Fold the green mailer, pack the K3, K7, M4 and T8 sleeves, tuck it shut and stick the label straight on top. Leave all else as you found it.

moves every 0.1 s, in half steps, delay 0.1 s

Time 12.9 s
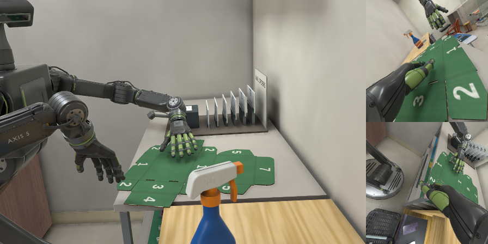C517 R438592432494598480526521594021t569588587i531619616m505627623r480620617l457600604e377552375 L488617526502593464493536593033t569413586i532371611m506359614r479367609l454388594e427571608

Rl499503497
Rl499503497 L498506499
L498520499
L499526502
Rl500502498 L499524502498500499500
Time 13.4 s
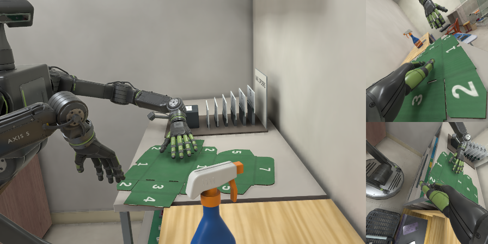C517 R438592432494598480526521594021t569588587i531619616m505627623r480620617l457600604e377552375 L488619526502593464493536593033t569413586i532371611m506359614r479367609l454388594e427572607

Rl499503497 L499518502
Rl499503497 L497514501i500497497
Rl499504497 L484516500502496501500i500501499
Rl499503497 L458520497503488499500i500500498
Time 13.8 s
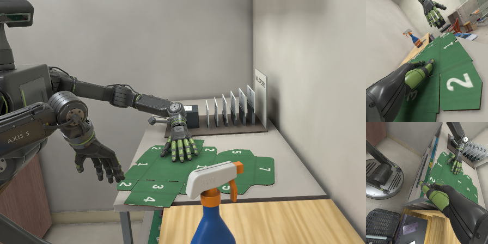C517 R438592432494598480526521594021t569588587i531619616m505627623r480620617l457599604e377552375 L488623526503592462493538592035t569413586i532368609m506358613r479367609l454388594e427575606

Rl500502498 L435522492504484500500t499499500m500502502
Rl499503497 L424524491504484500500t501501502i503500497m501503503
Rl499503497 L437526493502488501500i503501498m502505505r501503503
Rl499504497 L463530497497496501500t504505504i503502500m503507506r502504504
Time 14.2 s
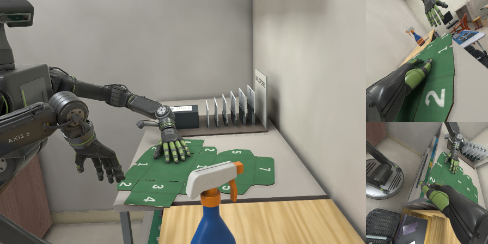C517 R438592432494598480526521594021t569588587i531619616m505627623r480620617l457599604e377552376 L479624524508592461482540590033t565408584i531366605m503354610r478364606l454388594e420575615

Rl499503497 L482530499498502499500t504506504i502503502m504508507r502506505
Rl500502498 Lt505506505i501502502m504509507
Rl499503497 L488526500t506508506i500502503m504509507r503507505
Rl499503497 L488526500507504500500t507509507i500503504m505510507r503507505l501501501
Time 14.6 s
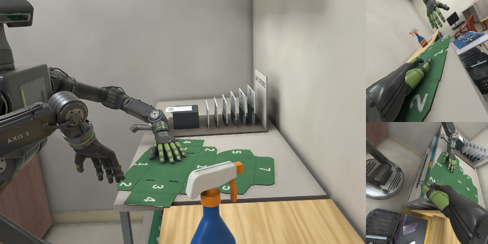C517 R438592432494598480526521594021t569588587i531619616m505627623r480620617l457599604e377552376 L476625523509589456479545587030t563406583i533367604m504355611r477364606l453388594e416578617

Rl499504497 Li500504504m505510507r503508506
Rl499503497 L487526502t507510507i499504504m505511507r503507506l501501501
Rl500502498 L486524504513504501500t508511507m504510507r503507506
Rl499503497 L485522505522504501500t508512507m504510507r503507506
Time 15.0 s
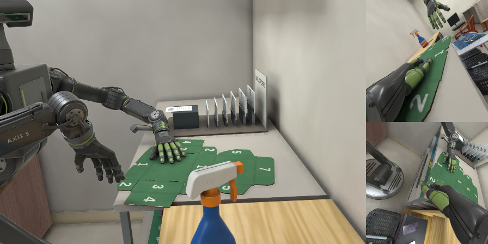C517 R438592432494598480526521594021t569588587i531619616m505627623r480620617l457600604e377552376 L476625523510589455479546586029t564407584i533368607m505357612r478366608l454388594e416578616

Rl499503497 L471526502524500502500t509512507i499503503r503508505
Rl499504497 L447534495519492504500t509512507m503511508l499500500
Rl499503497 L427538490514488504500t510514507r503508506
Rl500502498 L416538486512488503500t509513507i501505504m505512509
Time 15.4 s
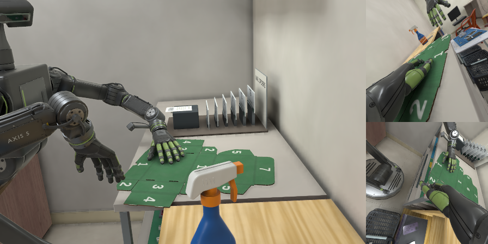C517 R438592432494598480526521594021t569588587i531619616m505627623r480620617l457600604e378552376 L473624523511591461473541587032t566409585i531367607m504357612r478366607l454389595e416573619

Rl499503497 L426538487511494502500t509514507m505513509r504509507
Rl499503497 L453542494507502500500t510515507i502506504m506514510
Rl499504497 L475542499507506500500t510515507r504509507
Rl499503497 Lt512516508
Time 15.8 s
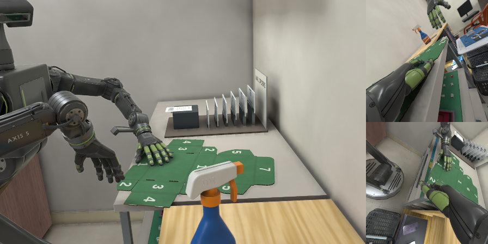C517 R438592432494598480526521594021t569588587i531619616m505627623r480620617l457600604e378552376 L463624520516590459464544582032t566409585i531368608m504358613r478366608l453389595e414569623

Rl499502498 L482540503t511516508i502504503r504509506
Rl499503497 Li502504503
Rl499503497 Lt510516508m506512508
Rl499504497 L481536505520508502500t510515508i502503502
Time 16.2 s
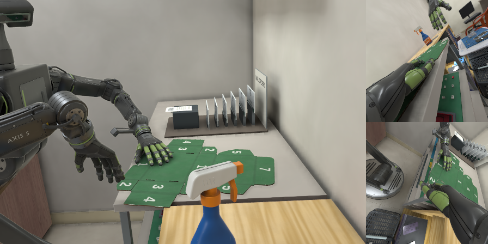C517 R438592432494598480526521594021t569588587i531619616m505627623r480620617l457599604e377552376 L463624520516589457464546581032t567411585i531369609m505359614r479368609l453389595e414569623

Rl499503497 L480532507525510505500t511516508r504507506
Rl500502498 L467532502527506506500t510515508i503503502
Rl499503497 L442536492522496506500t509515507
Rl499503497 L425540482519490504500t508513506m506513508r505508506
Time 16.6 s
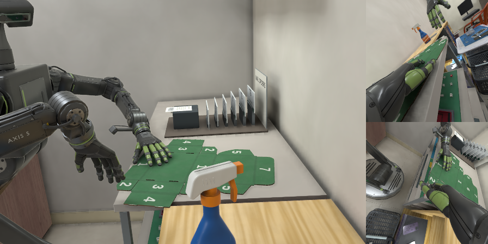C517 R438592432494598480526521594021t569588587i531619616m505627623r480620617l457600604e377552376 L462624520515591461463542583036t571414587i532369608m505358614r478367609l453389595e414568623

L423538481517486503500i502504502r505509506
L438536483512488503500t502503502r505511507
Rl500502498 L461538487506496501500t495491496m507517511l501500500
Rl499503497 L478538494505504503500t492488494i503507505m507518512r506513509
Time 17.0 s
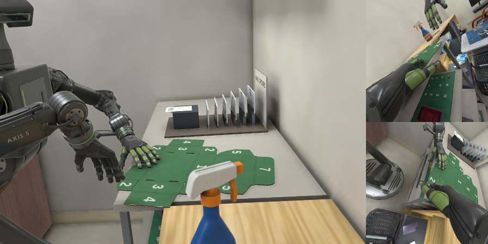C517 R438592432494598480526521594021t569588587i531619616m505627623r480620617l457600604e377552376 L451625516522591463453542578049t577425592i532366605m505355611r478364606l453388594e404582623

Rl499503497 Lt492490495i503508506m507519512
Rl499504497 Lr506514510l501501501
Rl499503497 L480530498i503509507m507520513
Rl500502498 L480532498514506508500r506515510l501501502
Rl499503497 L480532498t500499500i504510507m508521513r506515510l501501502
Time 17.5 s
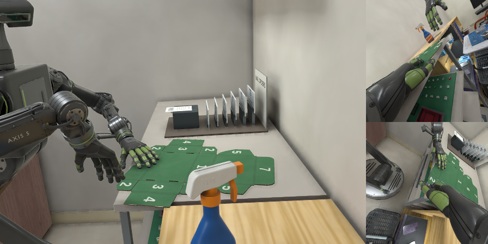C517 R438592432494598480526521594021t569588587i531619616m505627623r480620617l457600604e377552376 L451625516523589461454546576037t569413587i531366606m505356611r478365607l453387594e402585623

Rl499503497 Li504510507m508521514r506515511
R519502504500504500500l499504497 L482518499i504511507m508521514l501501500
R553508508500512500500l499503497e547516511 L481492501i504511507m508522513r506515510l500500499
R578512513500516500500l500502498 L503478515519508511500i503509506m507521512l500500499
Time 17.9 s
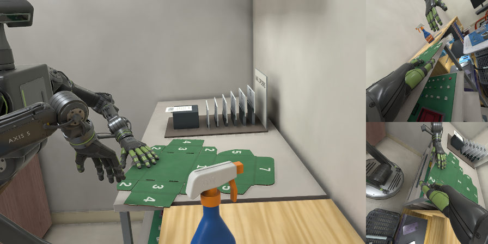C517 R440593432494598480527521594021t569588587i531619616m505627623r480620617l457600604e379552376 L451625515524589461454546576034t569412587i533368608m506358614r479367609l454388595e402584623

R586512515500516500500l499503497 L536476542527508513500
R588512516498516499500l499503497 L564478565530504515500i499498499m503511506r501504503
R588512516499518497500l499504497 L579480576529502517500i497493496m498507504r500500501l499500500
R587512518499518497500l499503497 L583482576529502517500i497492495m496504503r499496498
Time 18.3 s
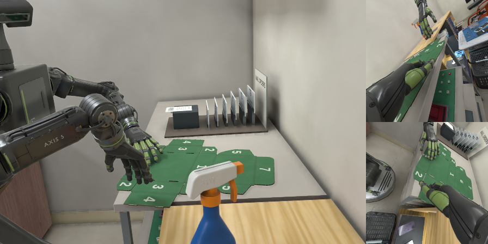C517 R457596435491598481539521590021t569588587i531619616m505627623r480620617l457600604e394558381 L457619522516595472454532583024t569412587i535376613m517370620r485378616l454388594e409570625

R588512516498516499500l500502498 L584480574529502514500m494502502r496494496
R588514516498516499500l499503497 L583478571529502514500m493500501r495491494
R586512515499518497500l499503497e559502541 L584476570528500516500m492499500r496493495
R585512517499518497500l499504497 L582476566526500515500m493498499r498496496
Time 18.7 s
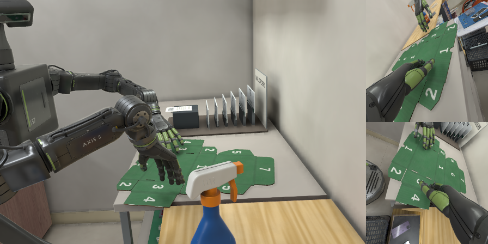C517 R476599439489598482550521584021t569588587i531619616m505627623r480620617l457599604e408562390 L474614539505599490454511588029t569412587i532369608m514367620r481371613l453388594e416560624

R585510517499516497500l499503497 L580476565527502513500m494497498
R568518514501512498500l499502498 L581474563527502513500m494497497r499499499
R537528508501508498500l499503497 L585474561525502512500m494497497
R513532501l499503497 L569486549520502509500m498496497
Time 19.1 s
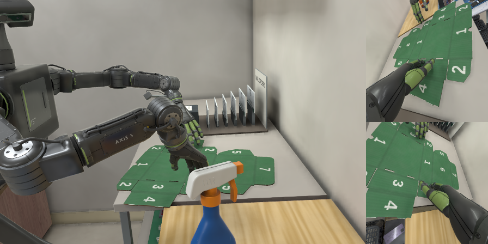C517 R494602442487598484559521578021t569588587i531619616m505627623r480620617l457600604e420562400 L492610554494599509455489589031t569412587i532368608m506364617r479367609l453388594e425555616

R501524498l500502498 L542506531513502505500m502496498
R497512501l499503497 L519520518509500501500
R496510500l499503497 L507524508
Rl499504497 L502522504
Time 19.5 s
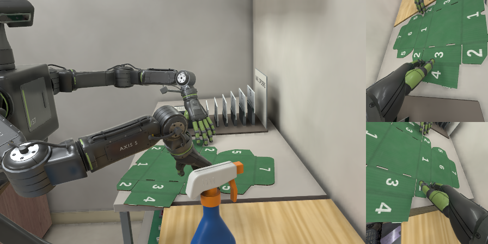C517 R496606443488598485561519577021t569588587i531619616m506628623r480620617l457599604e420564401 L502609562489598519457478588034t569412587i532368608m506358613r479367609l453388594e432554607

Rm500499500
Rl499503497 L500518500m497503502
Rl500502498
Rm500499500l499503497 Lm495504503
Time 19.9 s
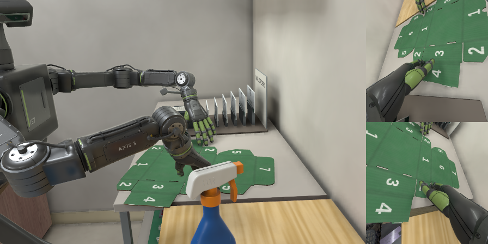C517 R495607443489598485561519577021t569588587i531619616m505628622r480620617l457600604e420564401 L502610562491598517457481588034t569412587i532368608m509357612r479367609l453388594e432555608

R493508500l499503497 L493514500
R484506504l499504497 L485512503m494504503
R479506504m501498501l499503497 L478510506m495504504
R484504504m503497502l500502498 L475510507m497505505
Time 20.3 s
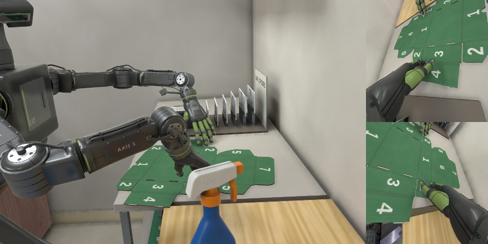C517 R495607443489598485561519577022t569588587i531619616m503629621r480620617l457600604e419565400 L501610562491598517457481588035t569412587i532368608m505357612r479367609l453388594e431555609

R486504504m504495503l499503497 L470510508m500507506
R488504505m504494504l499503497 L464508507m501509508
R486504504m504494504l499504497 L458508508m502511508
R485504505m504493504l499503497 L456510509m503511509e483494522
